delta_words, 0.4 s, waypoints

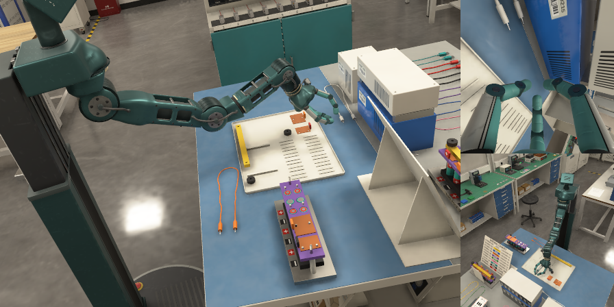R 206 781 1258, 73 65 -21, 35 -62 -71, 25, tips 0 -20 152, 18 10 152, -18 10 152. Base. Camera 880, -10 57 82, 98 18 0

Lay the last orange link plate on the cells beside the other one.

R left 26 down 15 away 53 tipaway 16 cw 19 tipleft 4t500500500i499500500m501499500
